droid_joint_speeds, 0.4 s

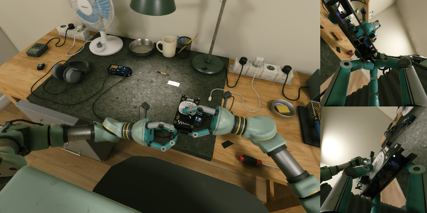R joints 31 27 -47 95 -72 57 -95, 440 55 160, -4 100 -1, 1 -1 -100, 57, tips 0 -10 146, 43 32 146, -33 33 146. L joints 24 51 -66 105 -14 48 -149, 365 63 140, 15 -97 20, -4 20 98, 1, tips 0 11 134, 4 -6 132, -7 -3 132. Torso joints 363. Camera 96 26 627, 58 20 -79, 33 -94 0

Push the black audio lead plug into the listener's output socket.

[0.00, 0.00, 0.00, 0.00, 0.00, 0.00, 0.00, 0.71, 0.000, 0.000, 0.000, 0.000, 0.000, 0.000, 0.000, 0.000, 0.000, -0.12, 0.04, 0.04, 0.11, 0.01, -0.06, -0.08, 1.00, 0.000, 0.000, 0.000, 0.000, 0.000, 0.000, 0.000, 0.000, 0.000, 0.000]
